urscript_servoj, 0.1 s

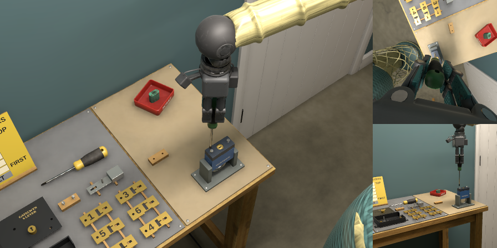R joints 124 5 83 103 -57 -80 21, 514 241 306, 0 -1 -100, 95 -32 0, 31. Torso joints 611. Camera -180 530 1262, 57 -18 -80, -31 -95 0
servoj([2.1701, 0.0928, 1.4440, 1.7989, -0.9987, -1.3975, 0.3679])
rq_move(184)
set_torso([0.611])

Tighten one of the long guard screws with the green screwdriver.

servoj([2.1021, 0.0953, 1.5104, 1.7988, -1.0581, -1.4645, -0.0707])
rq_move(217)
